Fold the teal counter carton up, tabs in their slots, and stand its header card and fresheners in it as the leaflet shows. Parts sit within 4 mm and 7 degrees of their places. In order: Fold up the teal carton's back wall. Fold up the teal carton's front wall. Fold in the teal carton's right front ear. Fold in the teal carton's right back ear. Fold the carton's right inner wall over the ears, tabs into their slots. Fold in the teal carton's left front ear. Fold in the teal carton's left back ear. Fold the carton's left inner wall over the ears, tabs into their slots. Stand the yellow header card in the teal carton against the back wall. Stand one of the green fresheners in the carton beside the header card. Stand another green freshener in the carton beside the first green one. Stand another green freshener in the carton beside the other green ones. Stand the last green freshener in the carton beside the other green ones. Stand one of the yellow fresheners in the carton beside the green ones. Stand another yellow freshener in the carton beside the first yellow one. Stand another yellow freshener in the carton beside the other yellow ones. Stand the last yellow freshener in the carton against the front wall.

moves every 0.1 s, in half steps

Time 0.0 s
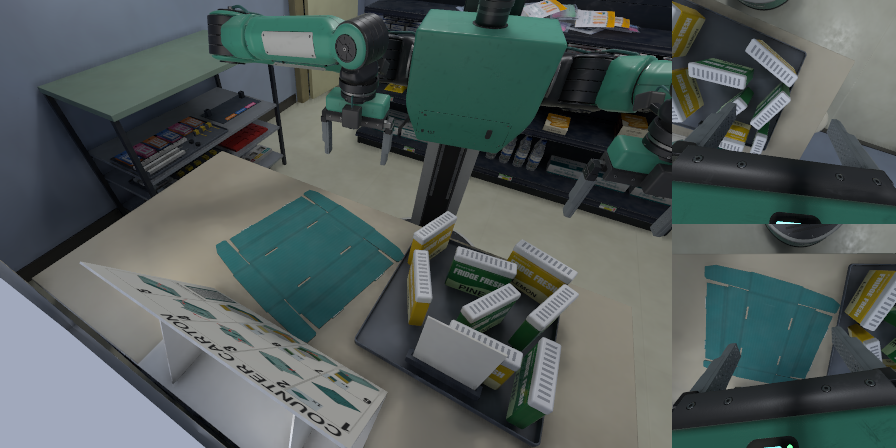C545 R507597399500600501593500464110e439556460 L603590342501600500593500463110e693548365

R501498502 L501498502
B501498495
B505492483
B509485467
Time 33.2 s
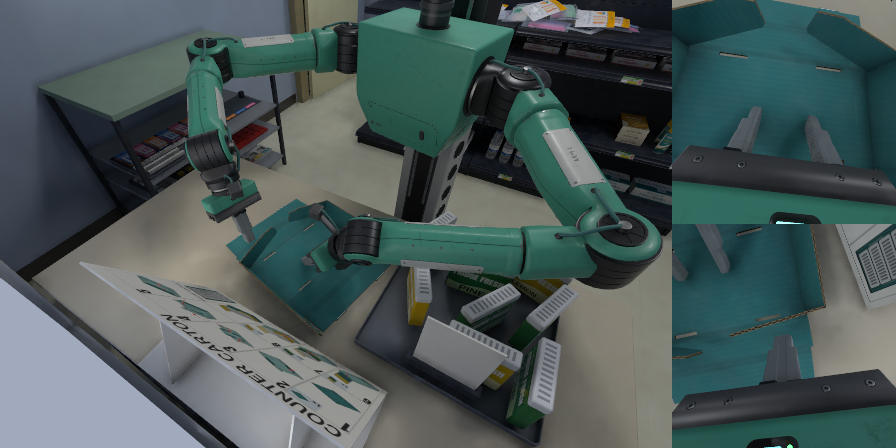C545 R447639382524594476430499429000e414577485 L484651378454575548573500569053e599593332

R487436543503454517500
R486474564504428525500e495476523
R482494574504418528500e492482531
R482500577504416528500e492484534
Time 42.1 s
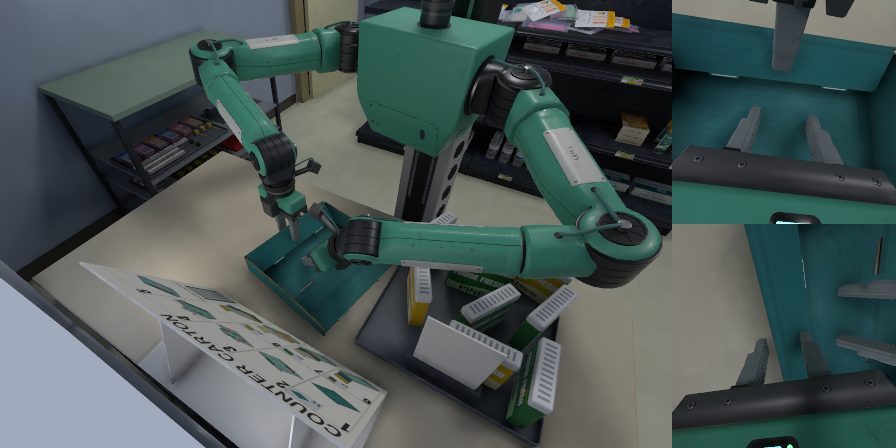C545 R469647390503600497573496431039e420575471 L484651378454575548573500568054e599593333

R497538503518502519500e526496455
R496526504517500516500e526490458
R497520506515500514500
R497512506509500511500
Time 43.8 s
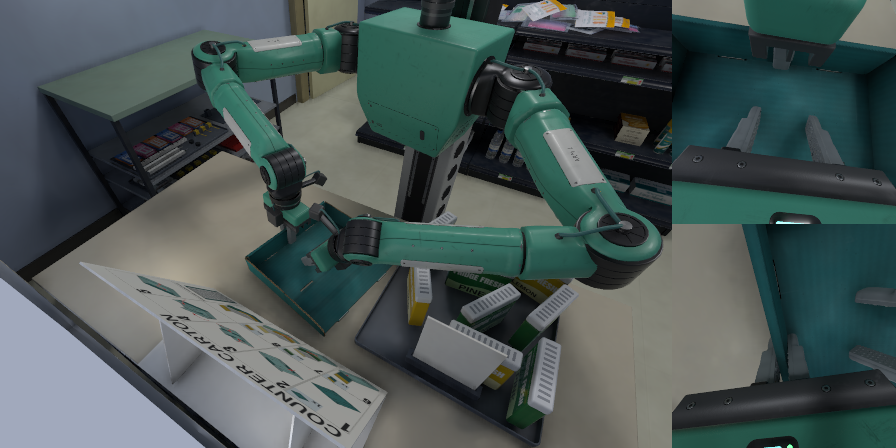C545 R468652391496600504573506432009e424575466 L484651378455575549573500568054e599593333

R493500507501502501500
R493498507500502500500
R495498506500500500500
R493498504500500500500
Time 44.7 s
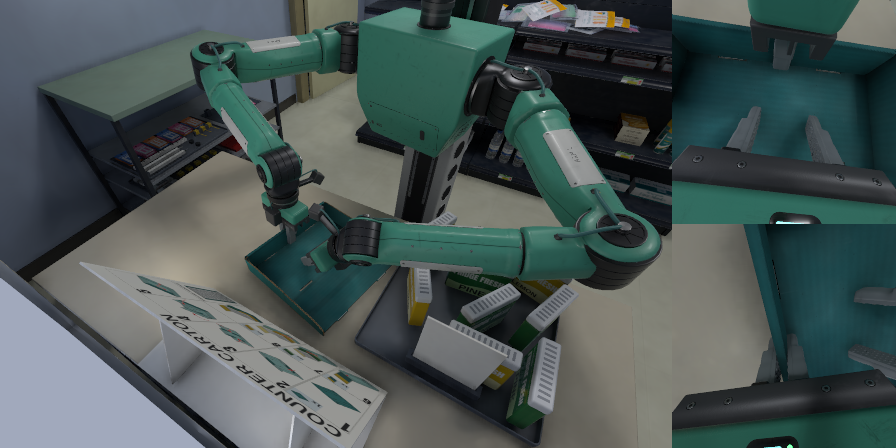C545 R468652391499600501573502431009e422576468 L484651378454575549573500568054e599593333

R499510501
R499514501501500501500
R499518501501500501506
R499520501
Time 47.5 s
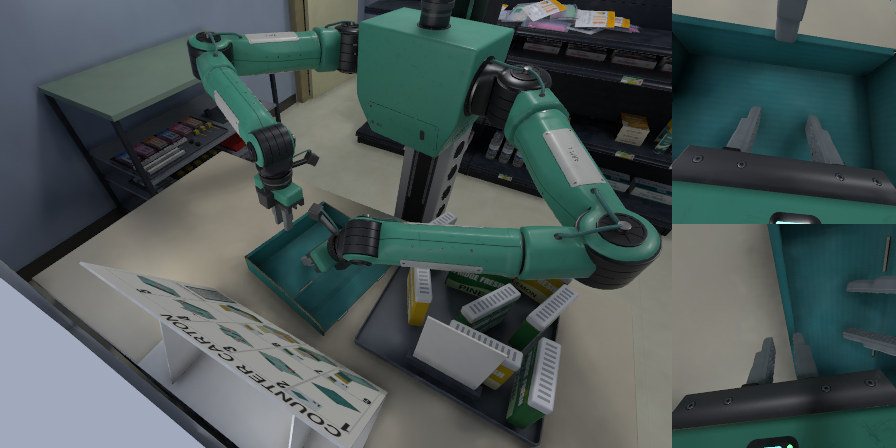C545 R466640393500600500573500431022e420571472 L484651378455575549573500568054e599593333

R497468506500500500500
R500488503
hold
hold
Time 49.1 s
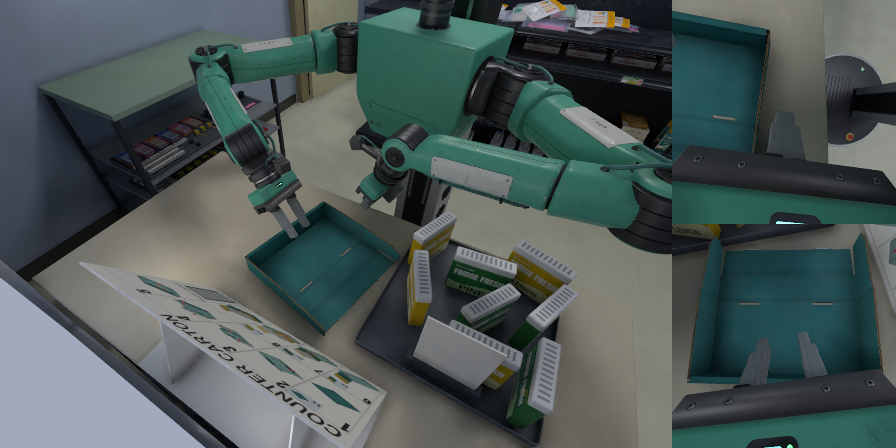C545 R477637382548579461441496420034e413584488 L516634402473593526570501572000e604571332

R507568493500528486500 L525502521496500493500
R504566498498508496500 L507500507
R500552500
R497532506e503514497
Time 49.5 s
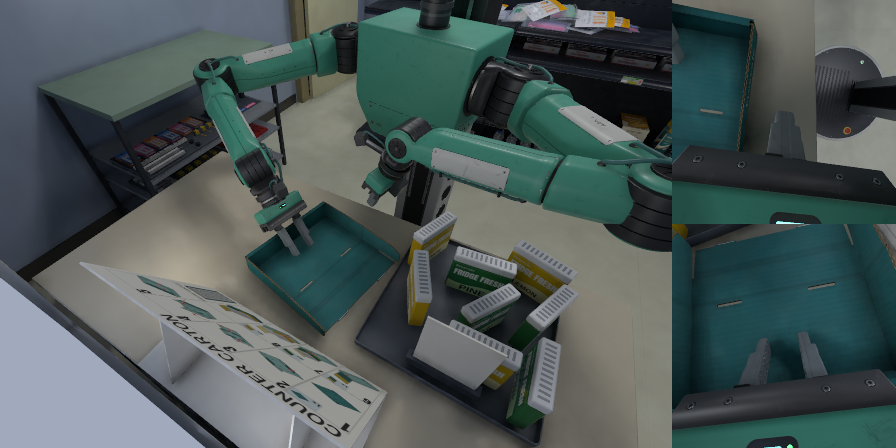C545 R478651381548575455431500428034e414592489 L519635405476594524570500572000e603570332

R489514520
R478512537
R469514548
R469514548
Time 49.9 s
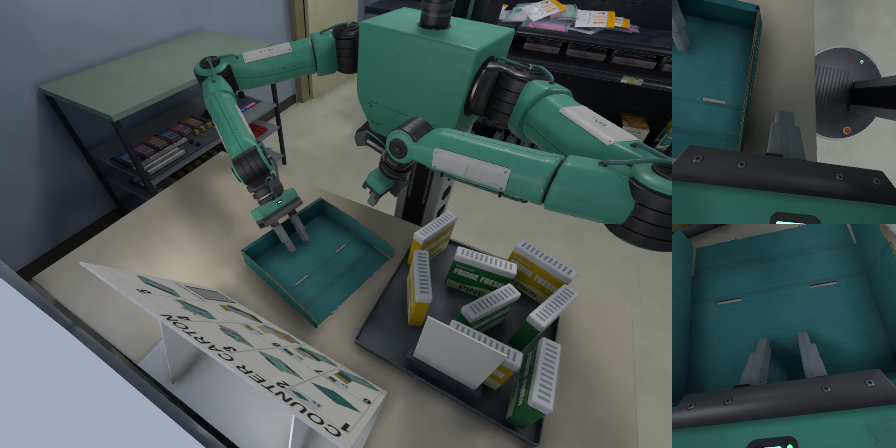C545 R474651386548575454431500428034e412592495 L519635405476594524570500572000e603570332

R470514546
R474514539
R484514526
hold
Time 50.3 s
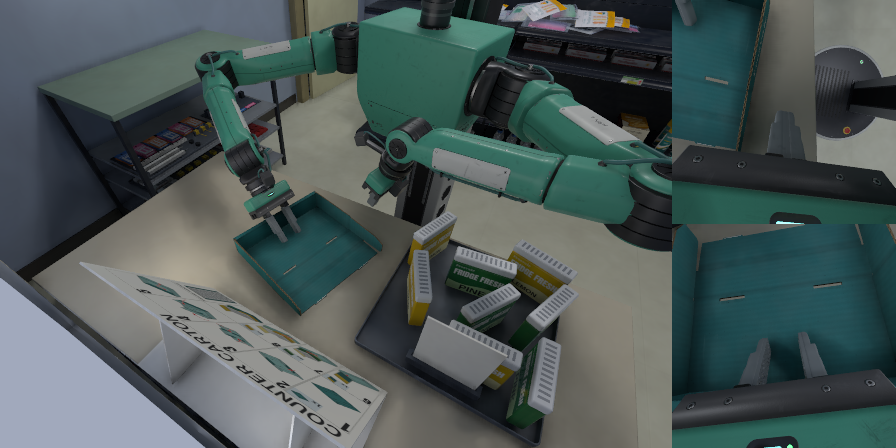C545 R470651393548575455431501428034e411592503 L519635405476594524570500572000e603570332

R497514509
hold
L500504500
R499512504 L503528489500506500500e507512501
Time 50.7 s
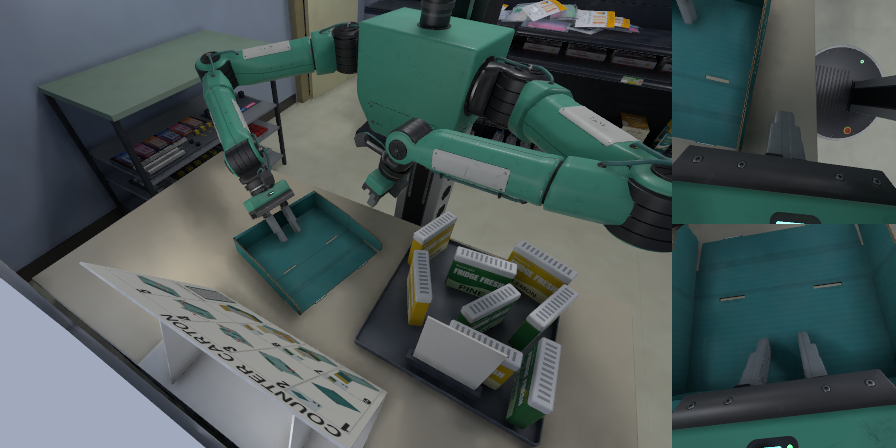C545 R469651393548575455431501428034e411592503 L519636404476594524570500571000e603571332

R500514500 L502554474500512500500
L490560463
L476552458500504500500
L465528456
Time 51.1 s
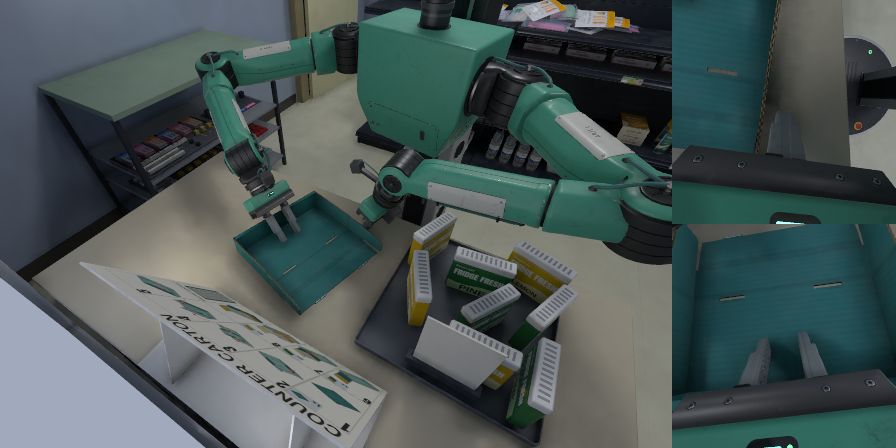C545 R469651393548575455431501428034e411592503 L516648396477594526574499567000e605577332

L453506456
L444498469e463494498
L436498486e442492500
L435498508
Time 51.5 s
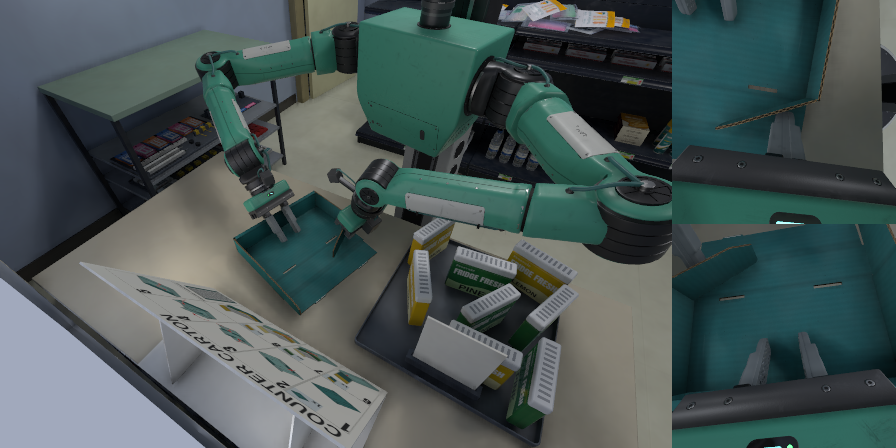C545 R469651393548575455431501428034e411592503 L503648391478594526574499567000e597577332

L443500529
L457500545
L473498555
L487498548
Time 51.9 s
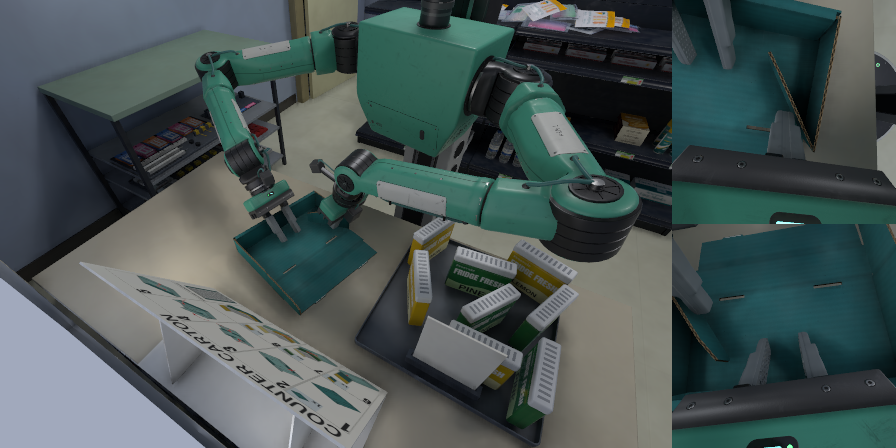C545 R469651393548575455431501428034e411592503 L495648401478594525574500567000e582577333

L500498533
L508498486
L515494443e549496492
L535474434e572484491
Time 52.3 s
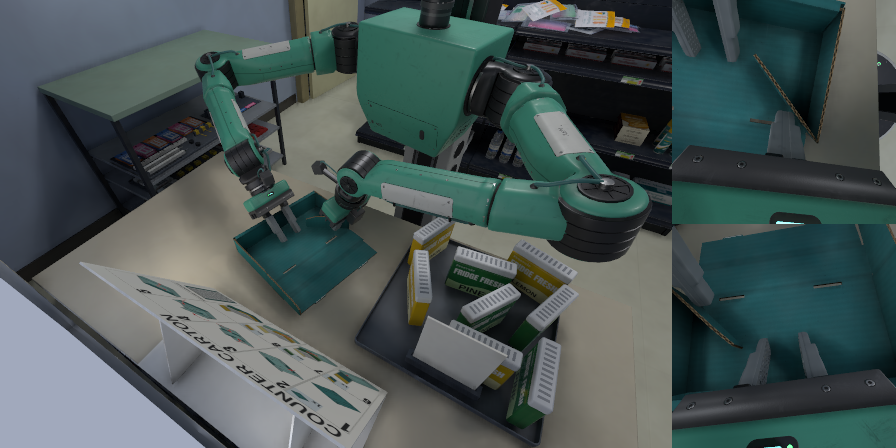C545 R469651393548575455431501428034e411592503 L497647395477594525574500567000e585577333

L544452442e578476494
L507450440e540478499
L460460432
L431478424
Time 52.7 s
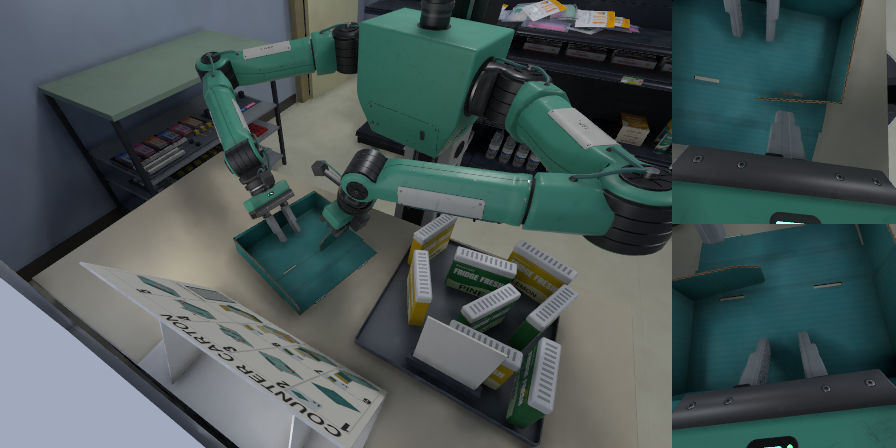C545 R469651393548575455431501428034e411592503 L495637381477594526574500567000e594573332

L423494416
L421502415
L420502413e444508507
L421502415e441506510
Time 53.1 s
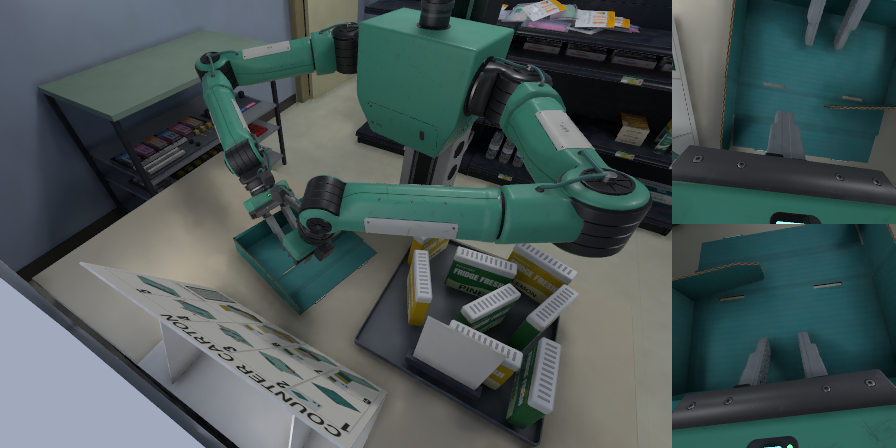C545 R469651393548575455431501428034e411592503 L478637361478594526574499567000e583575333

L418502417e431510515
L413506423
L413512435
L449540463
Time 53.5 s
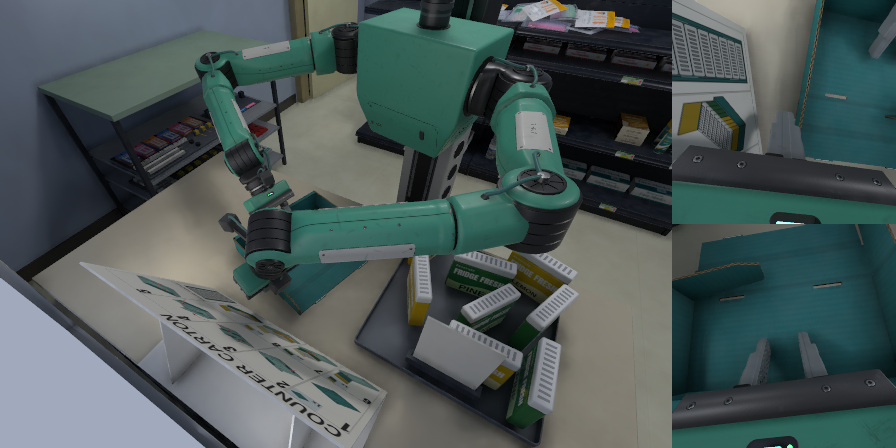C545 R469651393548575455431501428034e411592503 L459640346478594526574499567000e566578338

L493564493
L533548517
L552516535
L547500550
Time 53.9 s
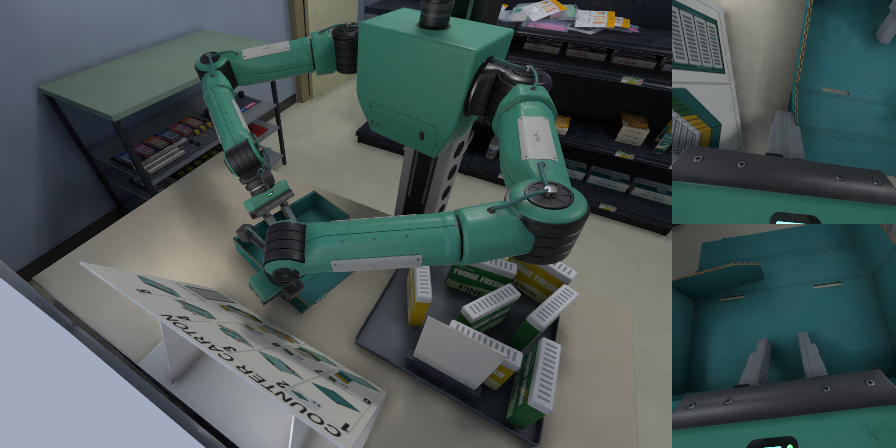C545 R469651393548575455431501428034e411592503 L467648351477594525574500567000e570582336

L530500564e524490492
L506500569500500500500e496488502
L484500567
L462500555
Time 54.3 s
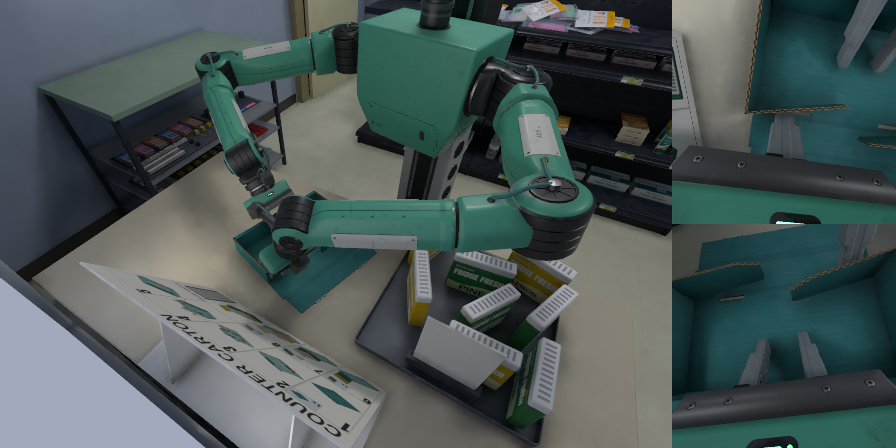C545 R469651393548575455431501428034e411592503 L466648365477594525574500567000e571580336

L447500538
L450498521
L461498507
L480498501
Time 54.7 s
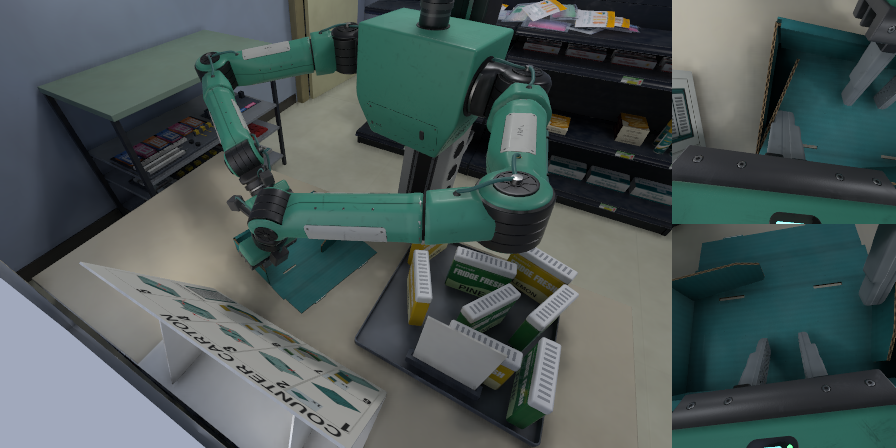C545 R469651393548575455431501428034e411592503 L456648369477594525574500567000e560580340

L494500500
hold
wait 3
L501500499
L503500497
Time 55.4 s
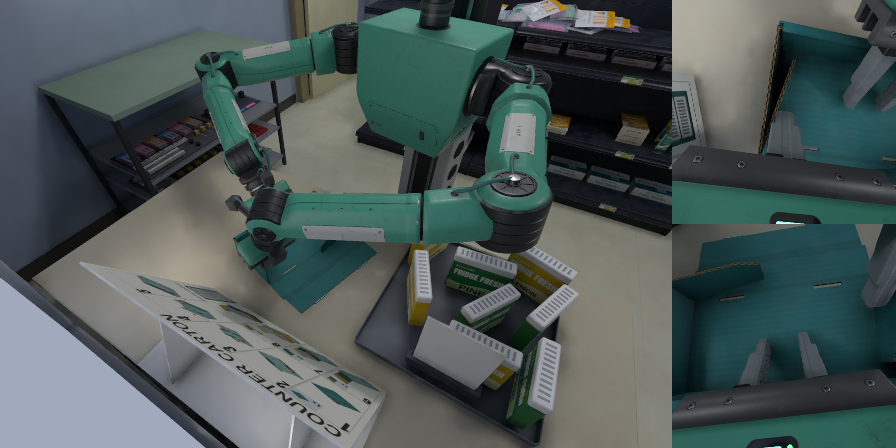C545 R469651393548575455431501428034e411592503 L456648369477594525574500567000e560581340

hold
L501500499
hold
hold
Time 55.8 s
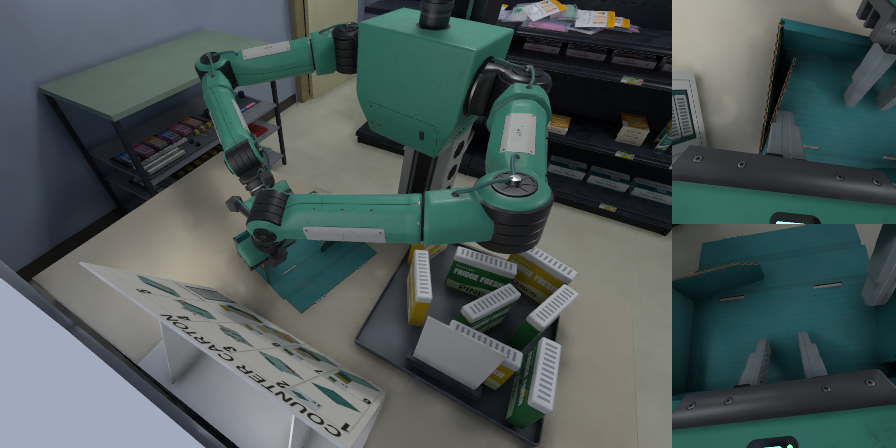C545 R469651393548575455431501428034e411592503 L456648369477594525574500567000e560581340

hold
L534500491
L566494480
L568470460
